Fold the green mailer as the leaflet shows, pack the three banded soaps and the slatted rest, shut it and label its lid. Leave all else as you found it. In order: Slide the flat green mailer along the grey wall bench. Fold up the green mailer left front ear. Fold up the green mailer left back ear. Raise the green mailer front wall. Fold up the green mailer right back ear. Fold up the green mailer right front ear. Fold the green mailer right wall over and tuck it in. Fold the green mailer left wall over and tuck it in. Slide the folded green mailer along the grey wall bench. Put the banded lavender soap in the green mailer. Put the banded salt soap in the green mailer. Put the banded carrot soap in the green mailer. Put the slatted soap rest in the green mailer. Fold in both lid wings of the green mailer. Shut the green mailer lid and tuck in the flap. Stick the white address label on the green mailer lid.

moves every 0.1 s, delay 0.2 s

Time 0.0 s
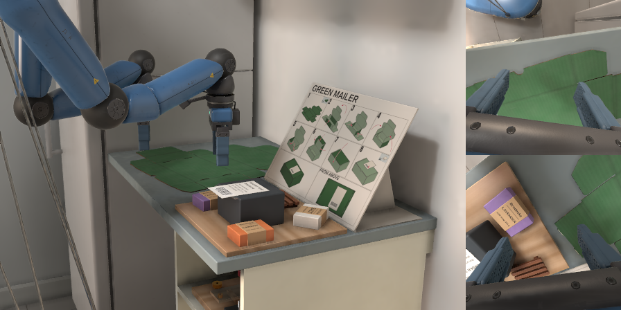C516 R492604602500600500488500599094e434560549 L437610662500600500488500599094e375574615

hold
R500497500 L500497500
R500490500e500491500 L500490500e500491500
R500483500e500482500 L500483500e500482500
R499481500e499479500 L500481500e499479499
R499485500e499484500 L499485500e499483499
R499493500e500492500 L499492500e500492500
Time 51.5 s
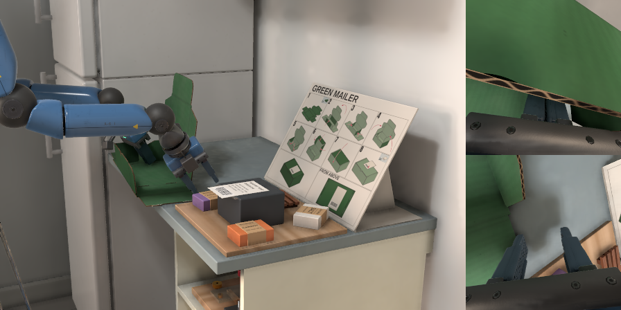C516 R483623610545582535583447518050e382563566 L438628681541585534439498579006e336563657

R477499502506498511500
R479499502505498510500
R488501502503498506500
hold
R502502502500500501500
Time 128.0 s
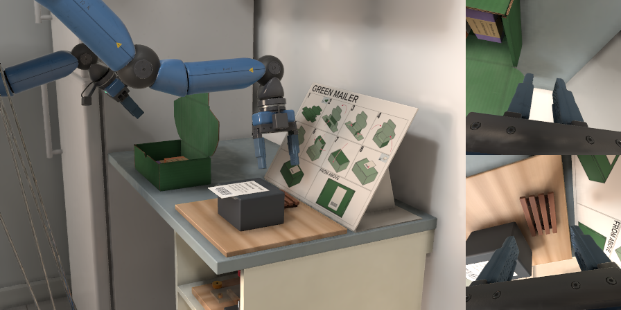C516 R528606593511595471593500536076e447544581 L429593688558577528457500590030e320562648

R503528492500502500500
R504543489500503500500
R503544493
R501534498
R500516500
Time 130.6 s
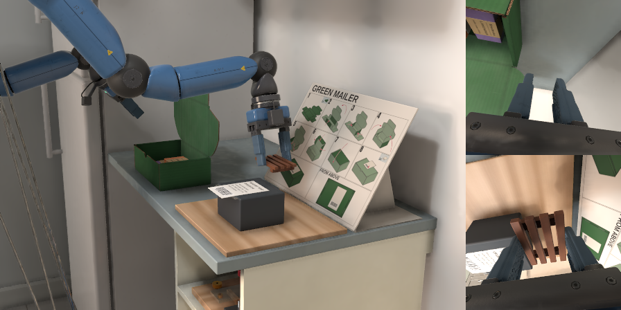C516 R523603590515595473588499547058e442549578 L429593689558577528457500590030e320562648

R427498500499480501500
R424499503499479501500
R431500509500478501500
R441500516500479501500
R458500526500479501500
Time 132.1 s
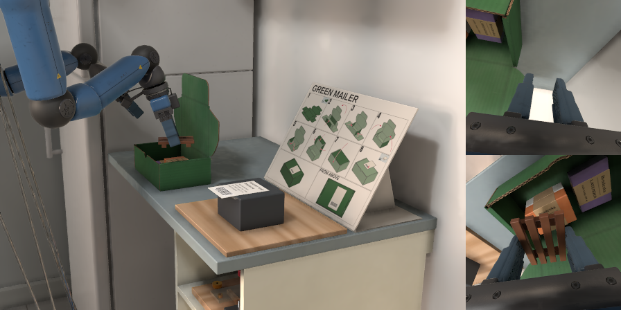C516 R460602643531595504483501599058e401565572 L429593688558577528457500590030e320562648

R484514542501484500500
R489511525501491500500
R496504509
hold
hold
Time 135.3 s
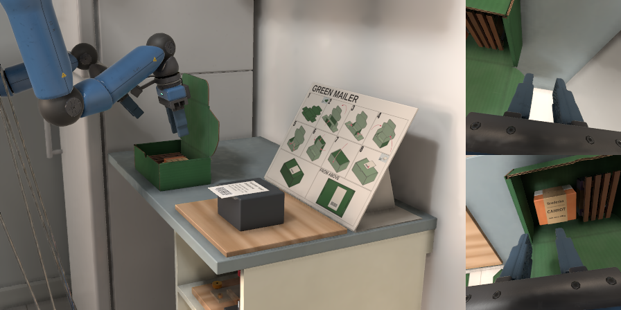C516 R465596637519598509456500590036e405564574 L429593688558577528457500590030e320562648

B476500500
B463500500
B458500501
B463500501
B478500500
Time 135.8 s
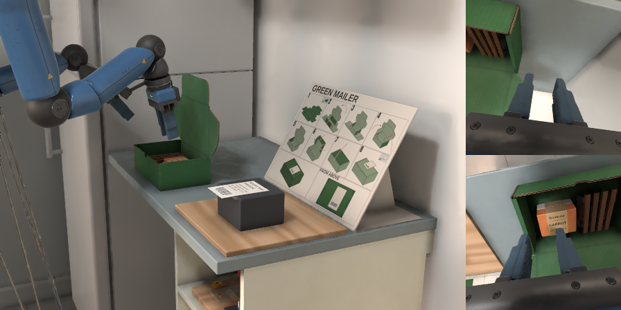C516 R456596632518598509456500590036e397564570 L420594684557577528457500590030e312562644

hold
hold
hold
hold
hold
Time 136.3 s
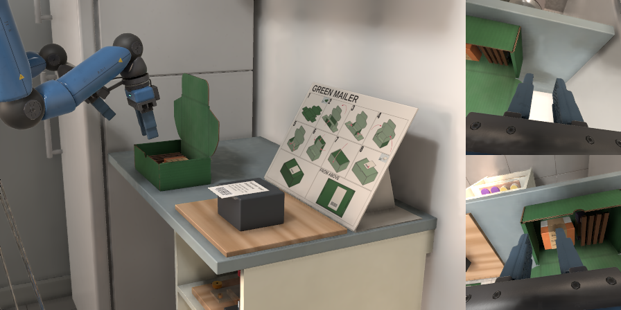C516 R447596629519598509456500590036e387564565 L411593680558577528457500590030e302562639

hold
hold
hold
hold
hold
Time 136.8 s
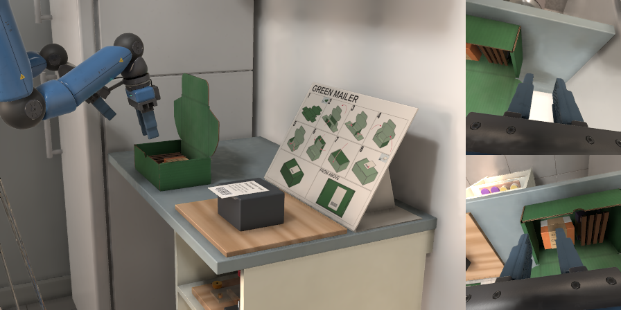C516 R446595628519598509456500590036e387564566 L410593680558576528457500590030e302562639

R518492490503486497500 L519493504502514502506 B500500500
R532482479507472494500 L534484507505528504500
R536481477509467493500 L539482509506533505500
R538484482509467493500 L539484509506533505500
R539487488508467493500 L539487512506533505500
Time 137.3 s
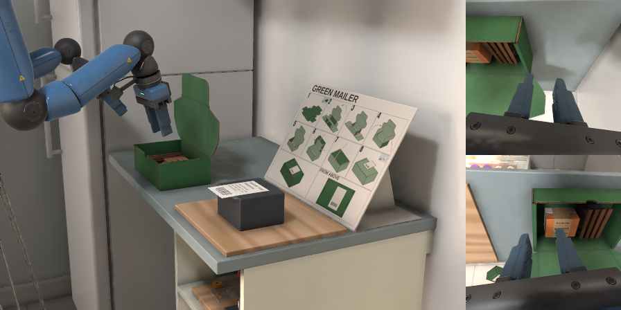C516 R456591623520596521434497575036e388564563 L421589682561578515483494598030e312565641

R537489492507467493500 L537489514506533506500
R534490497508467493500 L535491514506533505500
R531491501508467492500 L533492514505533505500
R529493504508467492500 L530494514505533505500
R528495508508467493500 L529495514506533505500
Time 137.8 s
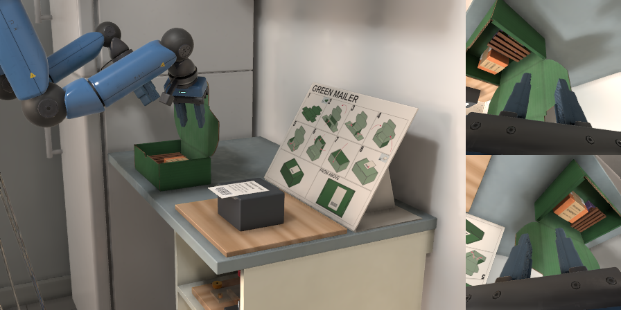C516 R477584618510588547402500520036e400562562 L442583689553584486546485588036e344564657

R529497510508467493500 L529497516506532505500
R528498511508469493500 L526498516506530504500
R517499507505481495500 L515499510504519503500
hold
hold
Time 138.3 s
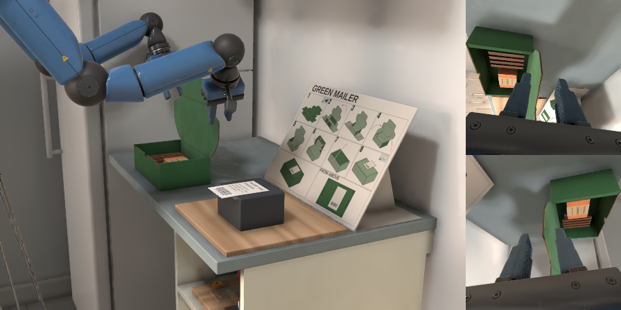C516 R492582623488580559409515462036e422551565 L457581697531590470588485545036e371551674

R497497499
hold
L501500500
R501502501 L503501501
R501502501
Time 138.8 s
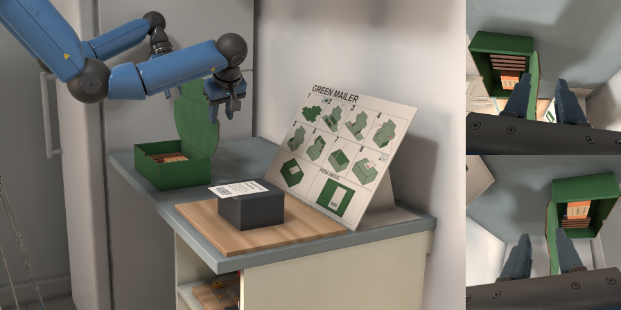C516 R492582623488580559409516461036e424550565 L457581697530590470589485543036e373549675

hold
hold
hold
R495501502496500508500 L496502497496498507500
R491505505493500515500 L493507494492496514500
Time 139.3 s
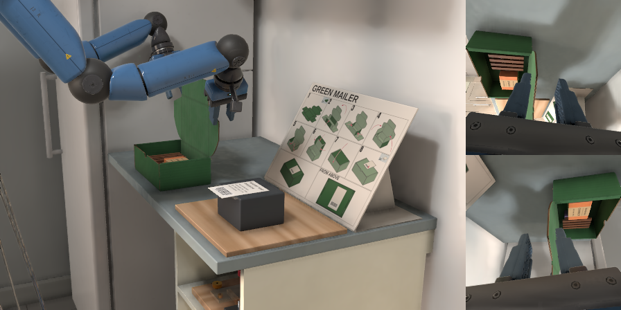C516 R492583623488580559409516461036e424550565 L457581698530590470589485543036e374549675

R493511509495500511500 L498514493494497511500
R495516511498500504464 L503518493498499504464
R496510506 L502511495
hold
hold
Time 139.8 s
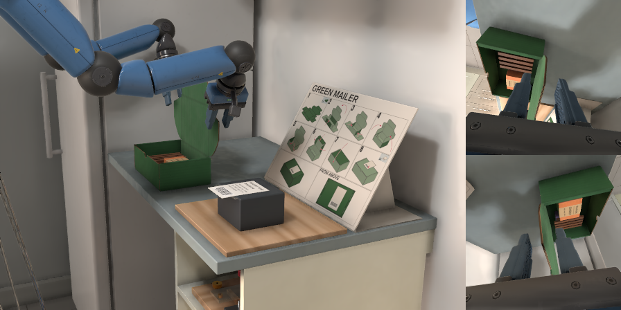C516 R489588627476581554408499460036e428546569 L457587694518591463588501547036e377546676

hold
hold
hold
hold
hold
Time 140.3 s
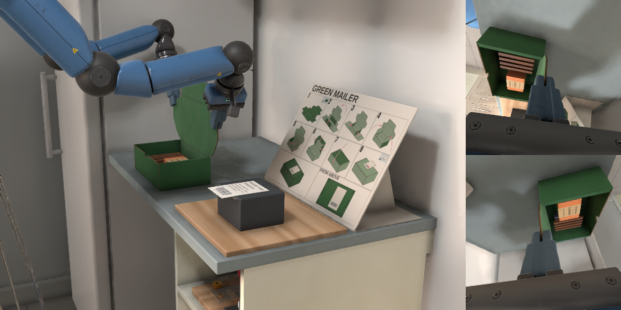C516 R489588627476581554408499460002e427546569 L456587694519591464588501547002e377546676

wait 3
L499499501
hold
hold
R492500498500513500500 L492499496500487500500
R484500495500527499500 L486499492500474499500
R481500495501531498500 L484499489501470498500
R481501497501530499500 L486500488501469498500
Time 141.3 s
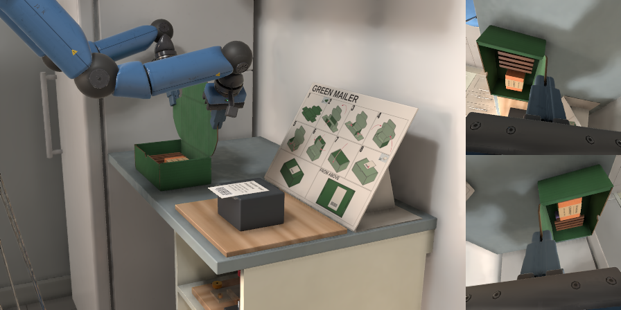C516 R488588627480581555405499468002e424549568 L455587694522591465584501554002e374549675

R482501499501530498500 L488500488500469498500
R483503500502530498500 L491502487500470497500
R484504502503530498500 L493503486500470496500
R484504503503530497500 L492502485500470495500
R483504503504530497500 L493503485499471494500
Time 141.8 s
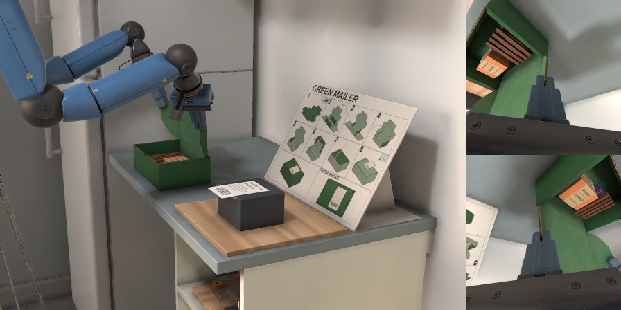C516 R479588625519578559404504526002e396563560 L448587687543589486539496592002e356561662

R483505504506530496500 L494504484499471493500
R484506505507530496500 L495504484498470492500
R485507506508529496500 L496505484498471491500
R486507506509528496500 L497506485497472489500
R487508506510526495500 L498507486496474488500
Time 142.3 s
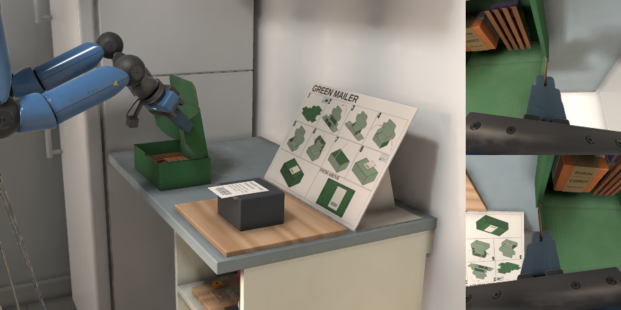C516 R470590628558568544436505576002e376566552 L445589679555582515481495598002e339566651

R488510502510517492500 L495509490499483487500
R489513497509506488500 L491512493504494486500
R489514494507500485500 L489513495507500485500
R489514492506499485500 L489514496507502486500
R491515493505498486500 L490514497507503487500
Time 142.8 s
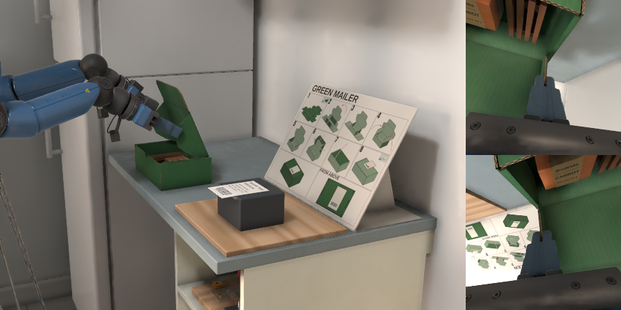C516 R464594630582548531467495594002e371566545 L443594673566565538447505584002e325566647

R493517494504498487500 L491516498507502488500
R494517495503498488500 L492516499508502490500
R495515495503497489500 L493514500508503491500
R496511497501498493500 L495510499504502494500
L497505499501501499500
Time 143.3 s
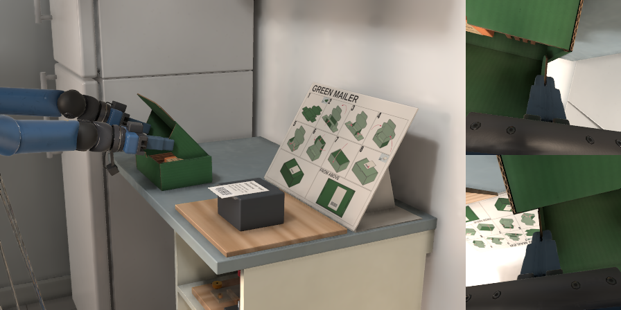C516 R460601627591517539461496592002e367565540 L438601672583537543453504588002e311565648

R498503499499500501500
hold
hold
L500499500499500500518
hold
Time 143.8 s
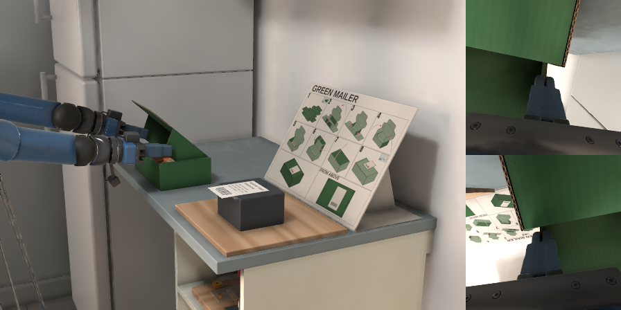C516 R459604626591510541459497591002e368566540 L437604671585530542455503589002e310565648

hold
hold
L499499500
L491492498501501504500
L480483495503502508500
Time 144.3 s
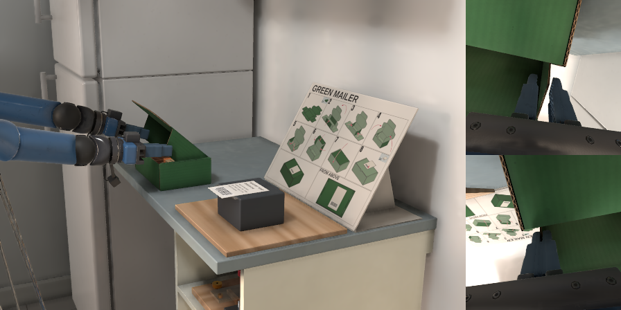C516 R459604626591510541459497591002e368566540 L437604671586530542455503589020e310565648

L481478500504504511500
L490477510505505512500
L496477515505506513500
L498477515506506513500
L501473511509509516500
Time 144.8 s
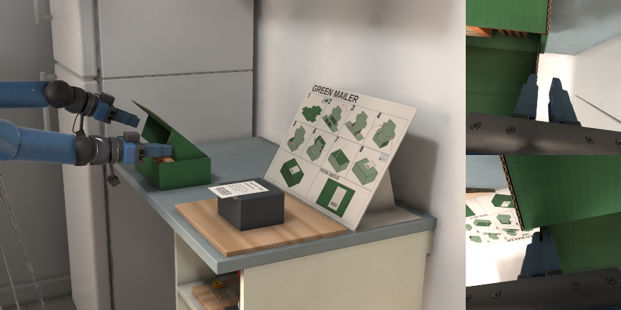C516 R459604626591510541459498591002e368566540 L430594673582543539462490592020e302563647

L504468506512514522500
L506466500514518525500
L507468495515520525540
L510473490516522525540
L512479485515524523540
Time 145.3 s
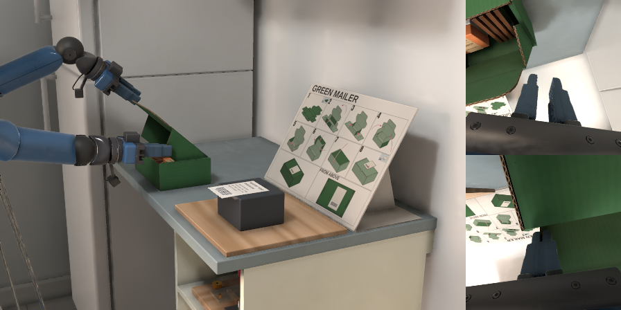C516 R459604626591510541459498591002e368566540 L431577676570565531495461592020e313565645

L516485476514525522539
L520490467514526521500
L525496459512524518500
L529503454510521514500
L531507452508520511500
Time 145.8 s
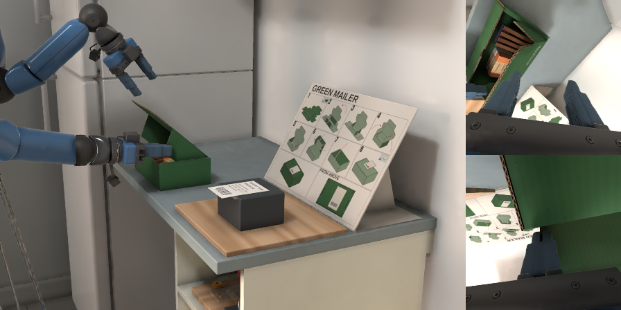C516 R459604626591510541459498591002e368566540 L440568663551583523553448567064e341565648

L530509451507519510500
L517512462505514507500
L497515479501506504500
L485519490498501503500
L484522494497500504500
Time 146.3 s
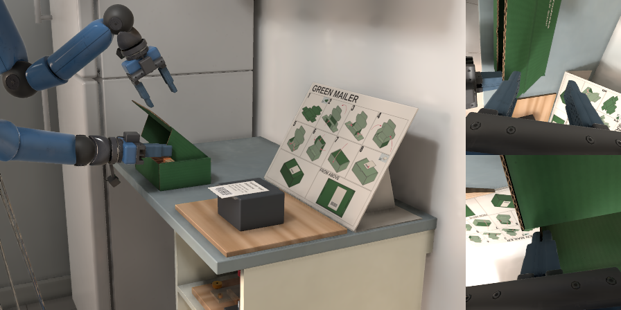C516 R459604626591510541459498591002e368566540 L453574639542589520580454538064e360560641

L488526496496500507500
L494530498496500509500
L500531501496500509500
L505530504496500508500
L504521504497500505500
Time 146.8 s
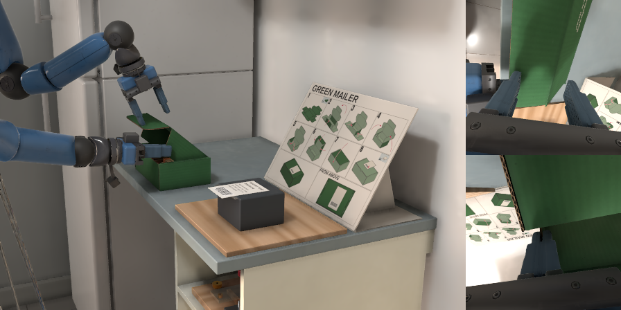C516 R459605626591510541459498591002e368566540 L448587636532594515585465540063e356561642

L500507502
L495494499501499498500
L492483498503499495500
L493484499502500496500
L497492500
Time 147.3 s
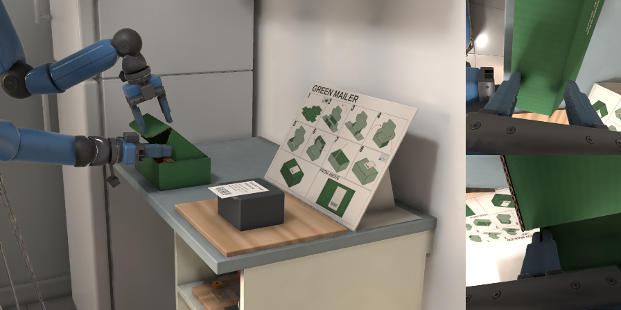C516 R459604626591510541459498591002e368566540 L449590637528595513586469540064e358561642

R500500500 L499499501500499499500
hold
hold
R500500500500500500512
hold
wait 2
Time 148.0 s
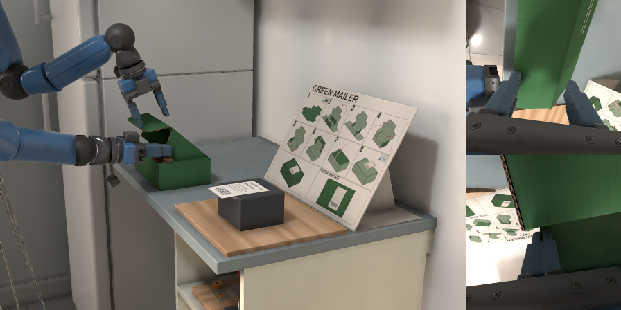C516 R459604626591510541459498591002e368566540 L447587636531594514585465540064e356562642

hold
hold
R498500500
R487499493
R475498485
